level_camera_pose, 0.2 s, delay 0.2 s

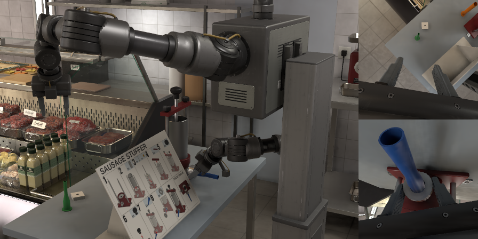R 58 786 1855, -50 69 53, -43 33 -84, 54. L -387 429 1493, -5 93 37, 99 0 14, 60. Base. Camera 842, 0 29 96, 100 0 0
R515697714450569553457533416054 L403607623495593537599500514060 B500500500

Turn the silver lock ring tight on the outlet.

R515696714431571516455476414048
